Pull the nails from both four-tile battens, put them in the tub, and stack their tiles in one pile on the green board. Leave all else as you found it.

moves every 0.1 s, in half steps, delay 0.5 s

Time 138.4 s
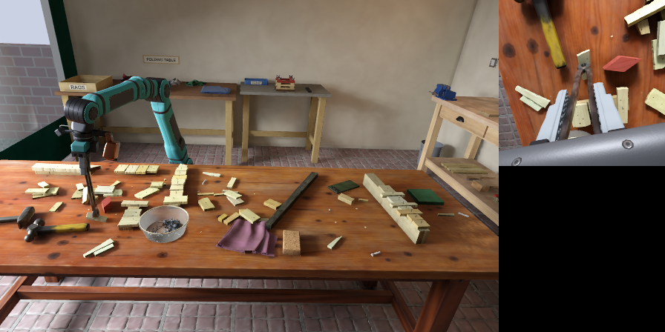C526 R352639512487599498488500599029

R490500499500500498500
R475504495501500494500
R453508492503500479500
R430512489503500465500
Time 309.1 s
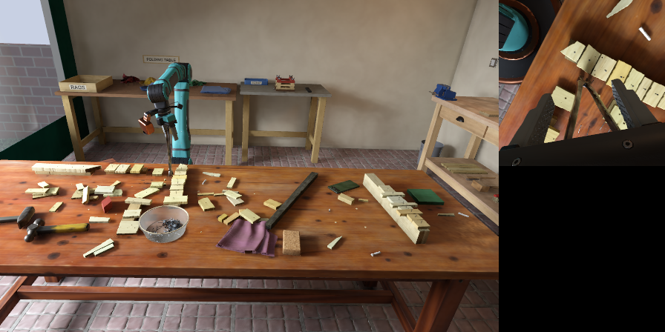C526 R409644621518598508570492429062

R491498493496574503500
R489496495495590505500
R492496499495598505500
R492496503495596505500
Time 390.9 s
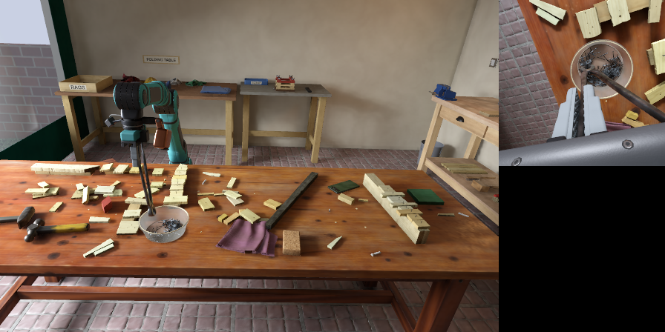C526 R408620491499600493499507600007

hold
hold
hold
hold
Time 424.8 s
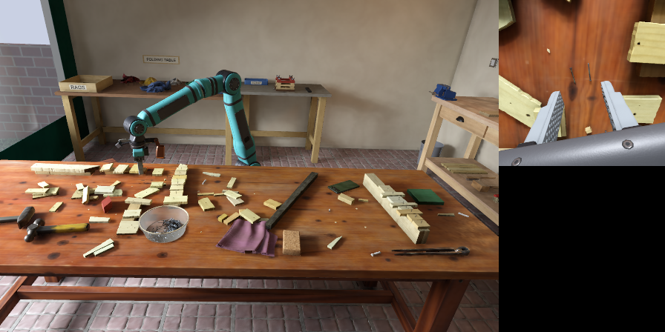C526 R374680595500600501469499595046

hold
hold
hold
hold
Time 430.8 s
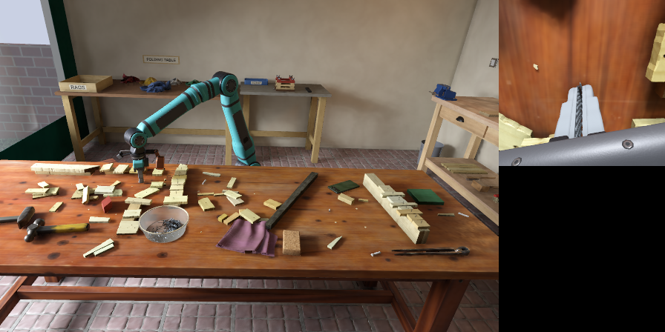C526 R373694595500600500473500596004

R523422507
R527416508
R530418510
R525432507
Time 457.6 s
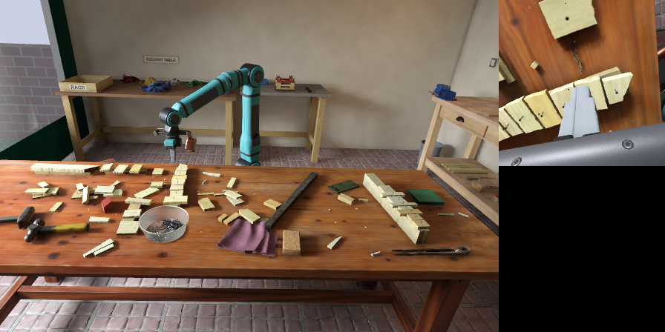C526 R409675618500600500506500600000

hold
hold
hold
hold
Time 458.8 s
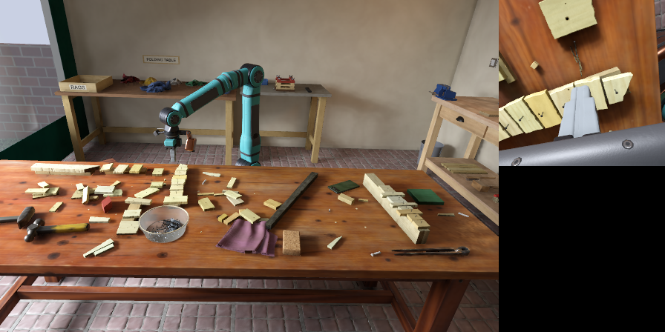C526 R409675618500600500506500600000

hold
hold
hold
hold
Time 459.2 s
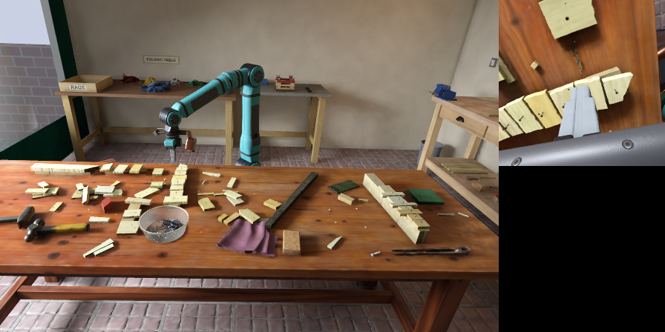C526 R409675618500600500506500600000

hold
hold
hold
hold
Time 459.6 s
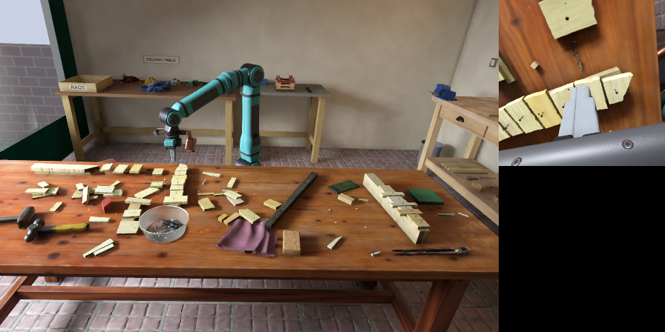C526 R409675618500600500506500600000

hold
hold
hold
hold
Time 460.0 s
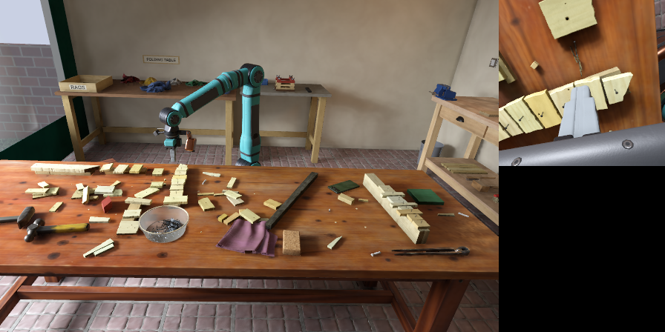C526 R409675618500600500506500600000

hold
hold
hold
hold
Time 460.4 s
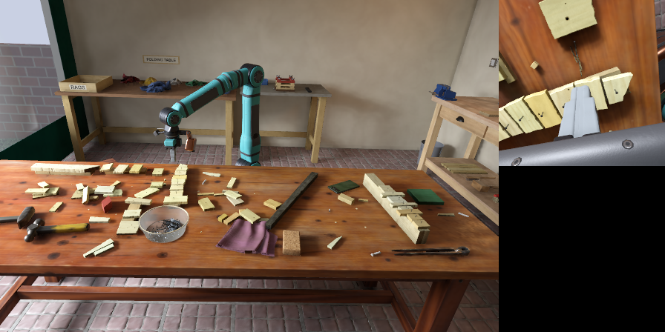C526 R409675618500600500506500600000

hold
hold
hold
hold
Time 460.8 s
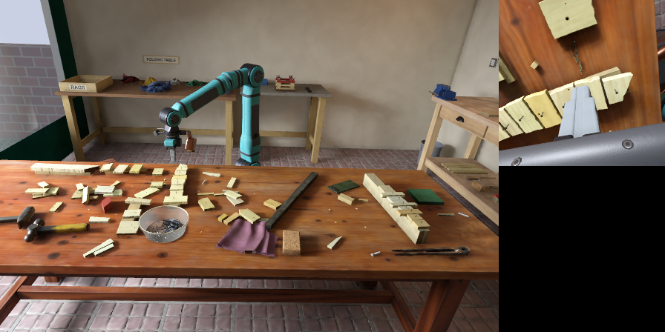C526 R409675618500600500506500600000

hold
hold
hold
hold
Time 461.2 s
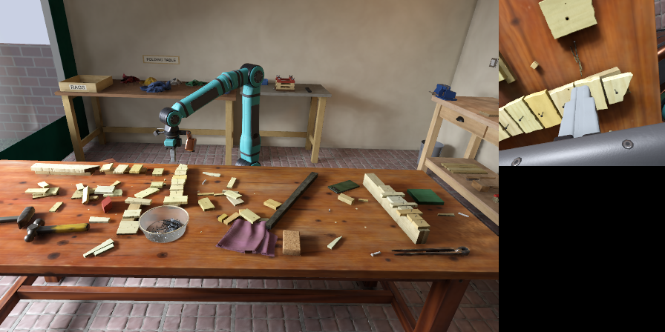C526 R409675618500600500506500600000

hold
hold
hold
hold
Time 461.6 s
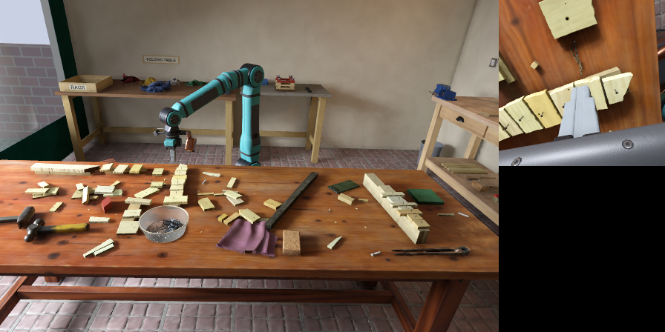C526 R409675618500600500506500600000

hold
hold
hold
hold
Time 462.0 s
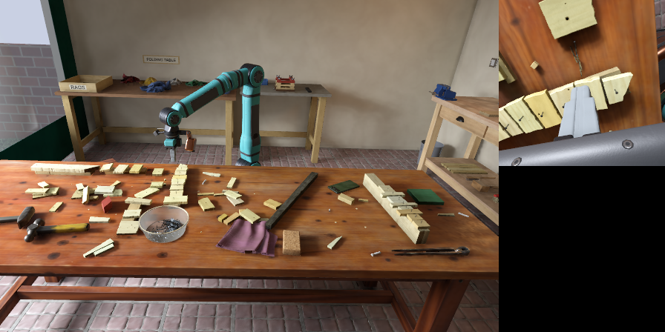C526 R409675618500600500506500600000

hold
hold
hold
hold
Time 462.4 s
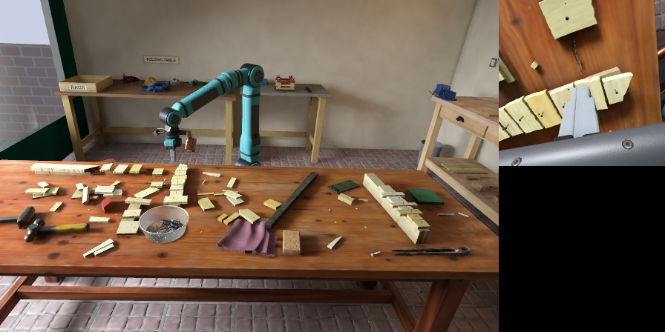C526 R409675618500600500506500600000

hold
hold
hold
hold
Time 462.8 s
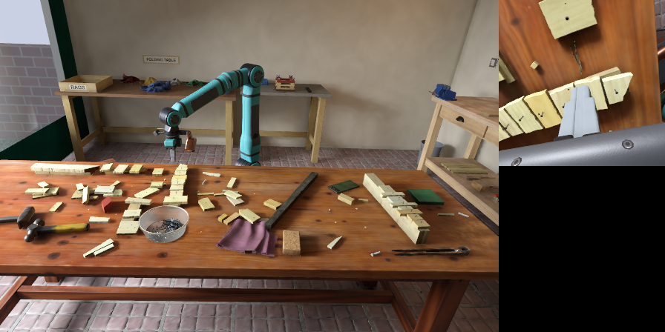C526 R409675618500600500506500600000

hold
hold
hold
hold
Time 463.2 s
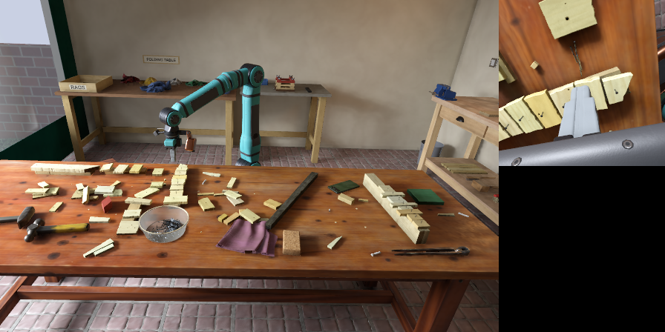C526 R409675618500600500506500600000

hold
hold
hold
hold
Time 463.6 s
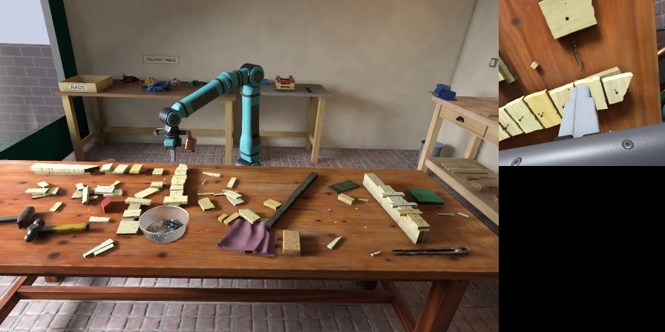C526 R409675618500600500506500600000

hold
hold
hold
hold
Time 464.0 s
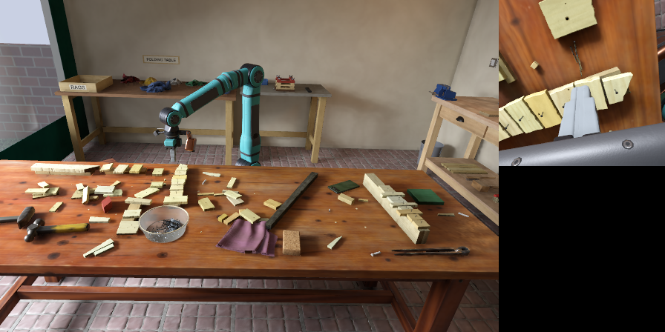C526 R409675618500600500506500600000

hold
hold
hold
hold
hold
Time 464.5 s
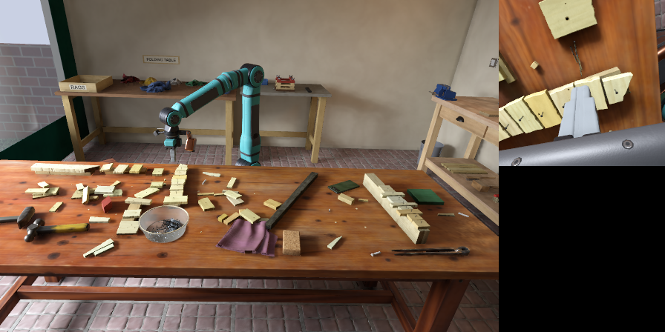C526 R409675618500600500506500600000

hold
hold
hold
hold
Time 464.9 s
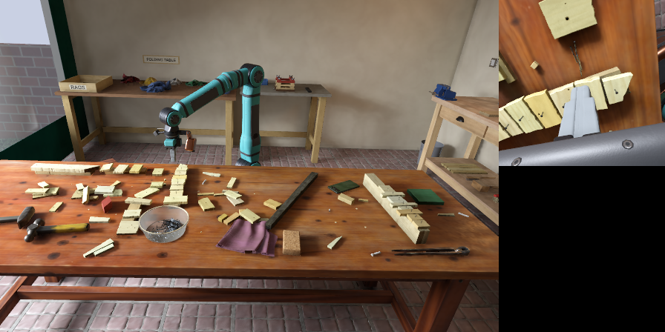C526 R409675618500600500506500600000

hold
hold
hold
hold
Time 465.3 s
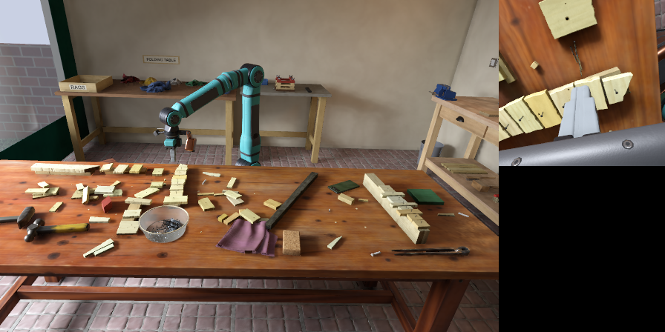C526 R409675618500600500506500600000

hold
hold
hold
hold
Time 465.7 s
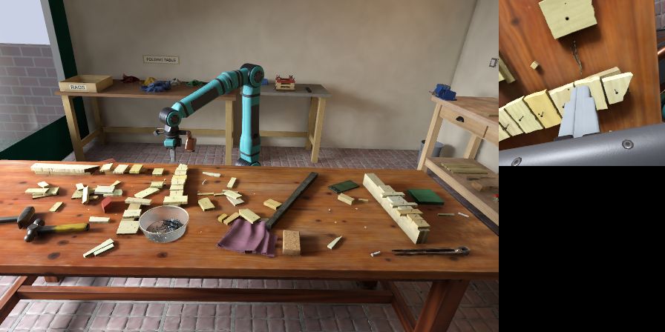C526 R409675618500600500506500600000

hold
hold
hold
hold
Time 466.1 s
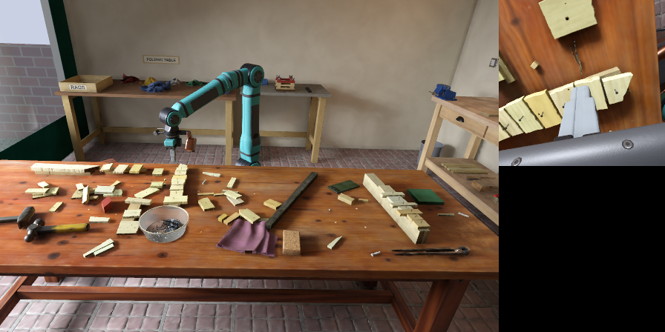C526 R409675618500600500506500600000

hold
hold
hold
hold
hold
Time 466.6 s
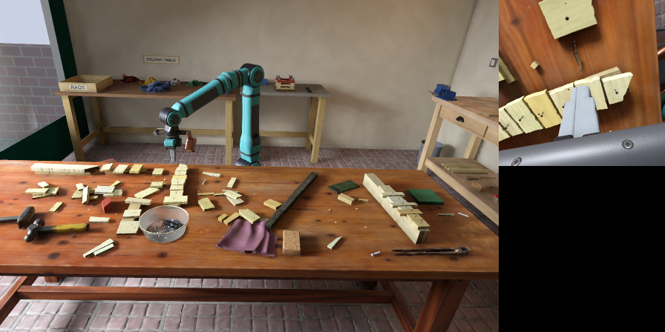C526 R409675618500600500506500600000

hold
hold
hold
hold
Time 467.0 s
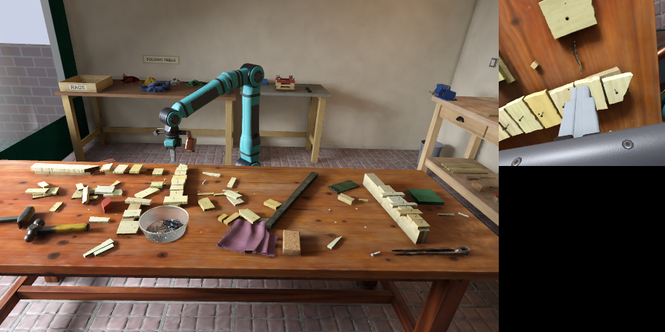C526 R409675618500600500506500600000

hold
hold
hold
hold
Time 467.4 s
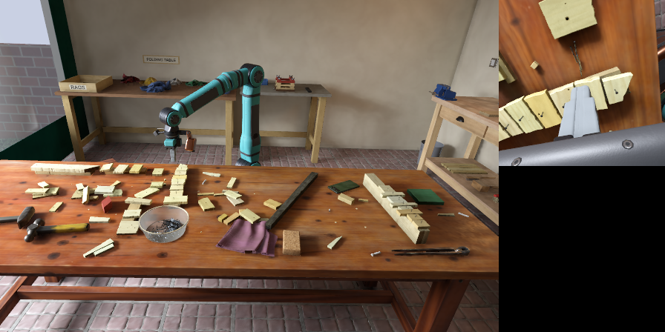C526 R409675618500600500506500600000

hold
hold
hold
R496522501500496500522
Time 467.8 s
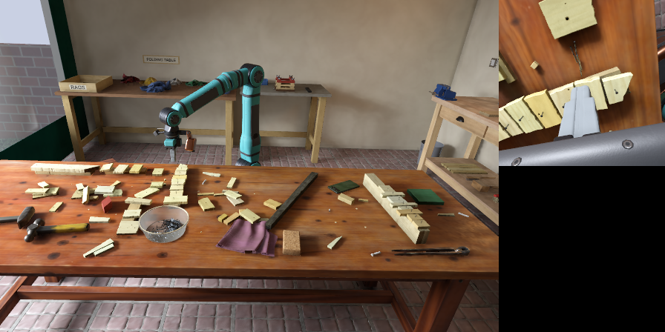C526 R409675618500600500506500600000

R490546501500492500500
R488564502500490500500
R490566501498490500500
R494556503
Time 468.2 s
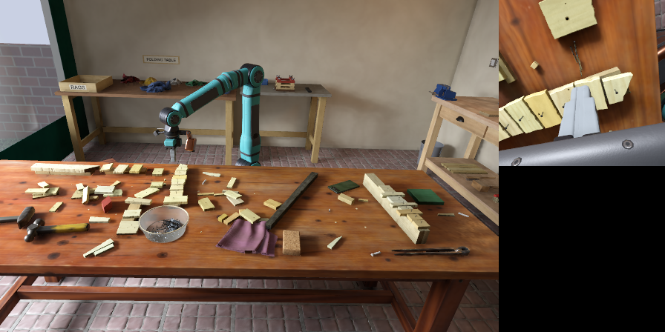C526 R409675618500600500506500600000

R496548503
R498542502
R500538502
R502532502
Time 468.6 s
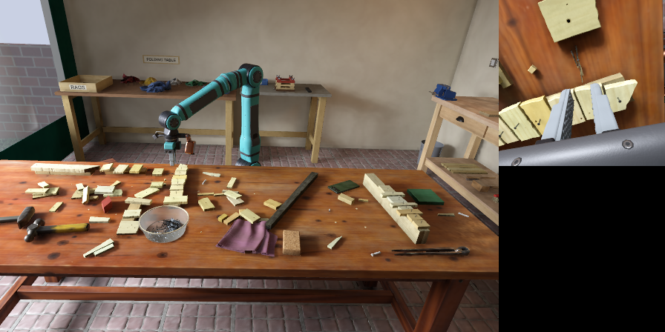C526 R408682618500600500502500600022

R502526502
hold
R502508502
hold
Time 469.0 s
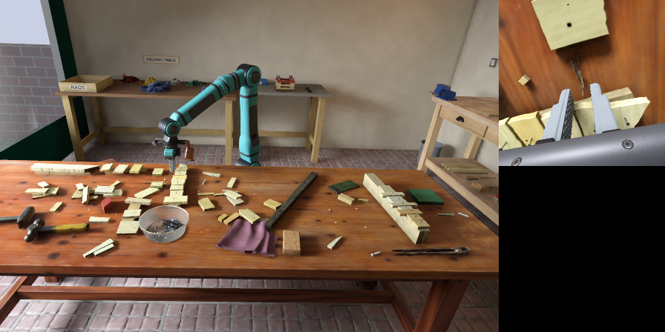C526 R407689618500600499500501600022

R502500502500500500496
hold
R502500502500500500496
hold
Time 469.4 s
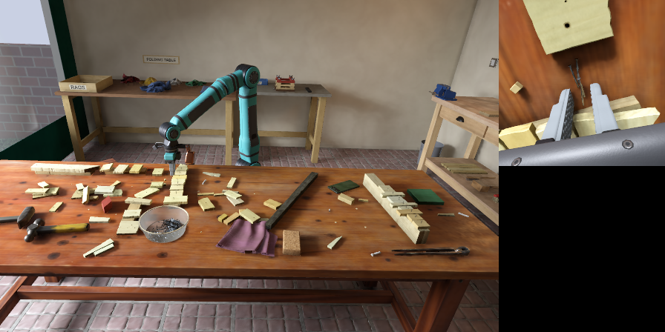C526 R407694618500600499500501600022

R502500500500500500496
hold
R502500500500500500497
hold
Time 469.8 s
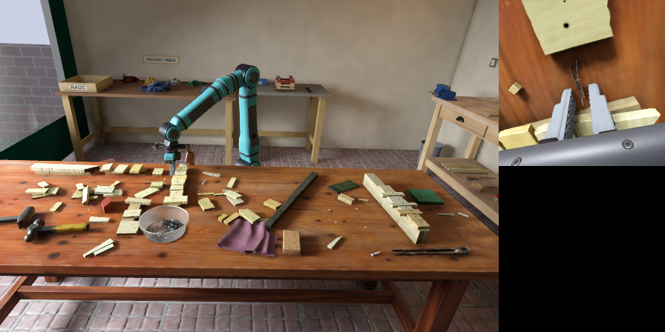C526 R407694618500600500500500600018

R500500502500500500497
hold
hold
hold
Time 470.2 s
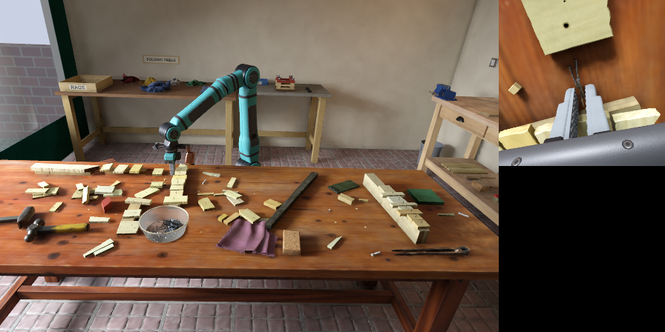C526 R407694618500600500500500600010

hold
hold
hold
hold
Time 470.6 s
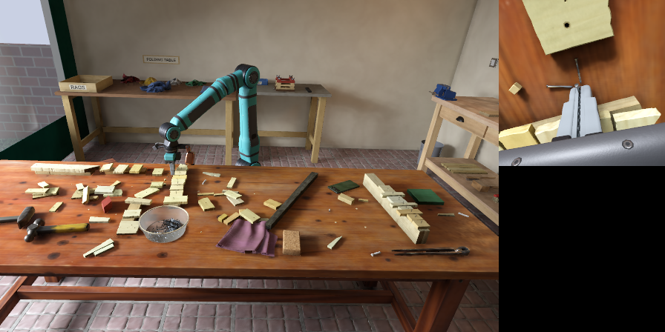C526 R407694618500600500500500600001

hold
hold
R502498502
R502484502
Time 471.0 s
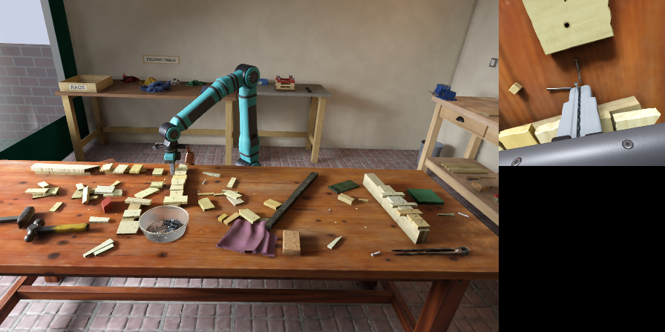C526 R407694618500600500500500600001

R500468502
R500444502
R500426502
R502416502
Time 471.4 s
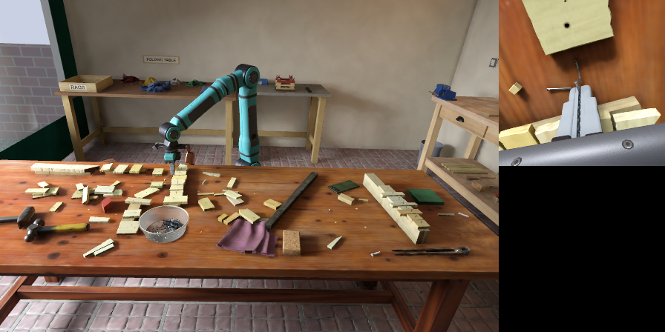C526 R407694618500600500500500600001

R503416504
R502430502
R502450502
R502468502
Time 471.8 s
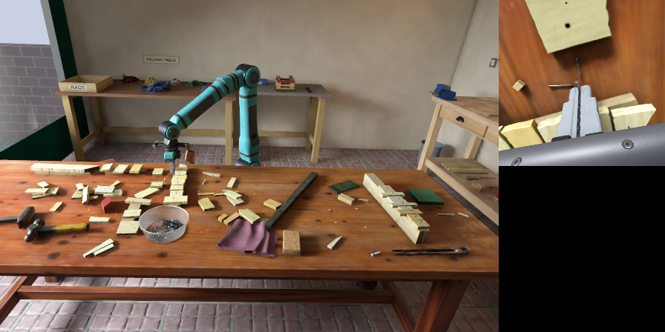C526 R407689618500600500500500600001

hold
hold
hold
hold
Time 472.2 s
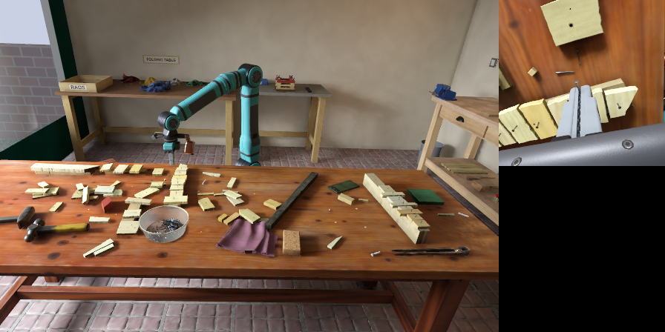C526 R407679618500600500500500600001

hold
hold
hold
hold
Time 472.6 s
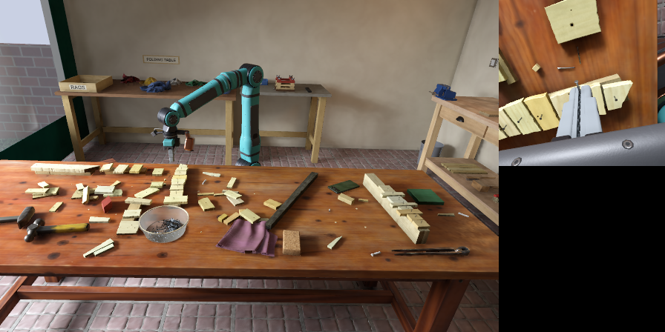C526 R407675618500600500500500600001

hold
hold
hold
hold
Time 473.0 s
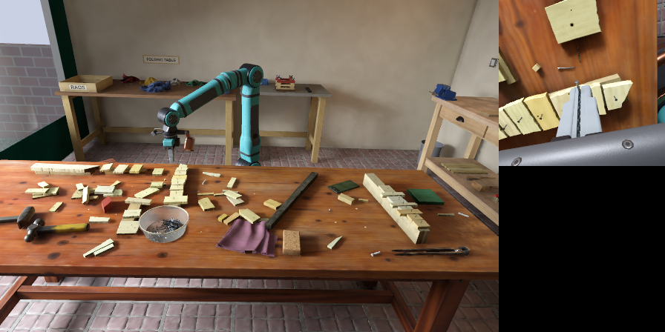C526 R407675618500600500500500600001

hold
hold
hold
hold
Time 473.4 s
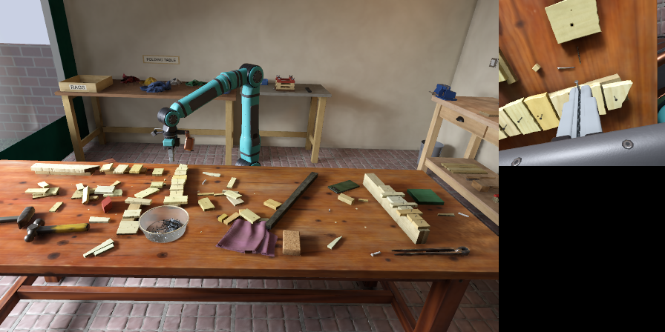C526 R407675618500600500500500600001

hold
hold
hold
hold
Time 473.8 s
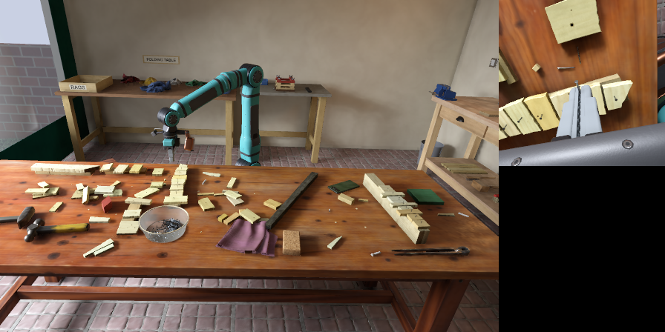C526 R407675618500600500500500600001

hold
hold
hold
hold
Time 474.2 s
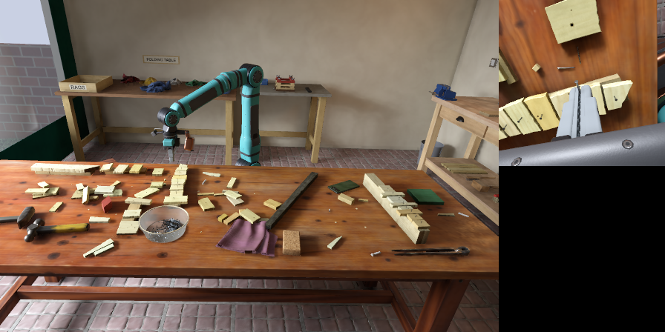C526 R407675618500600500500500600001

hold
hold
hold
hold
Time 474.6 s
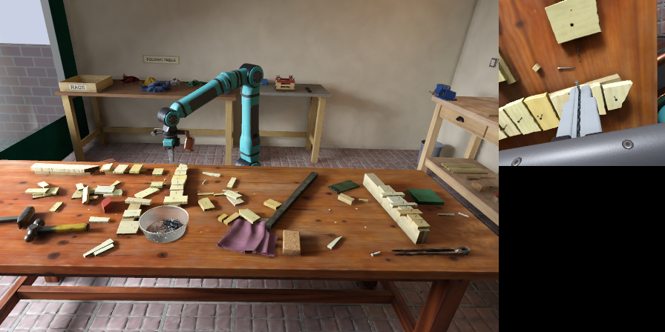C526 R407675618500600500500500600001

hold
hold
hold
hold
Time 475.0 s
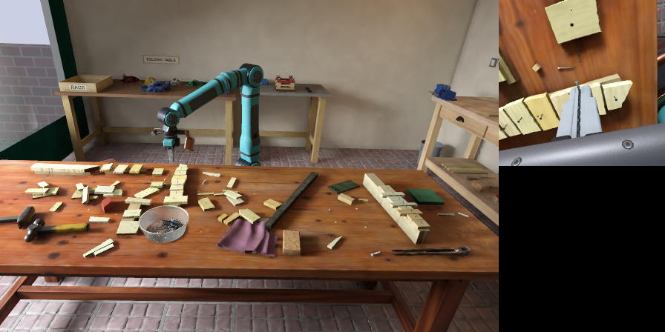C526 R407675618500600500500500600001

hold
R505490459500504500500
R511482414500508500500
R515480371500510500500
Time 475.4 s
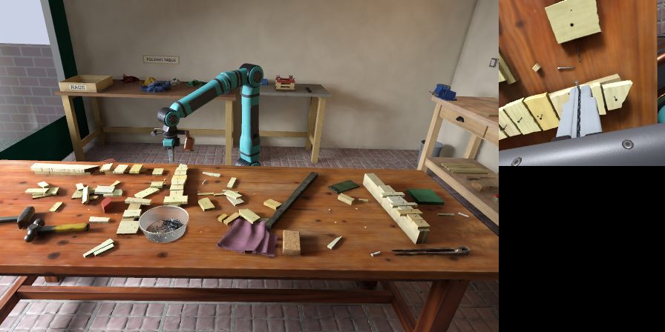C526 R407675618500600500500500600001

R518486348500512500500
R521492340498514500500
R520496334498516500500
R522496332498516500500
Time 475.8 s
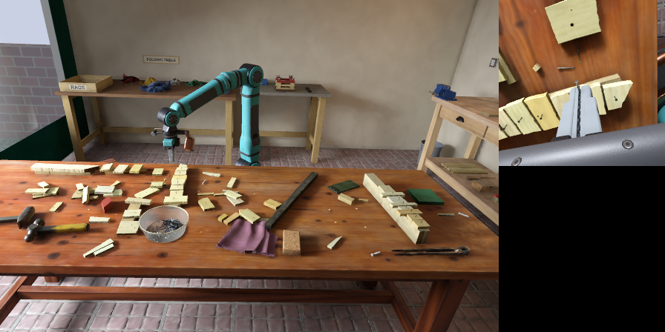C526 R407674616500600500501500600001

R521496330498516500500
R521498330498514500500
R521498330498514500500
R519498330498516500500
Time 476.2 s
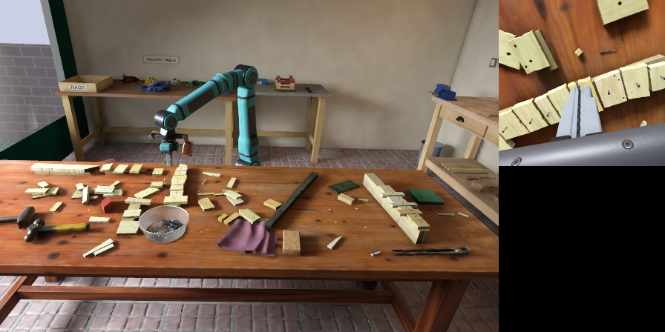C526 R409673596500600501507499600001

R519498330498516500500
R519498330498516500500
R521498330498516500500
R521498330498514500500
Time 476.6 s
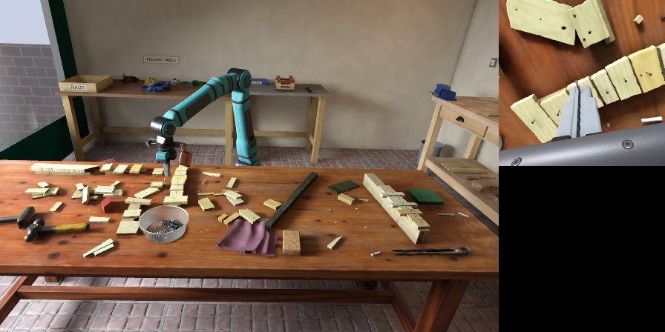C526 R412672570500600500515500599001

R520500334498514500500
R519512342498514500500
R517526356500512500500
R514548379500510500500
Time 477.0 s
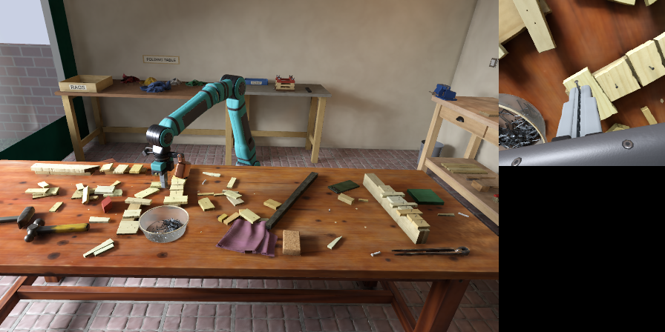C526 R415672544500600500524500597001

R511562406
R508568438498504500500
R506562467
R504546485
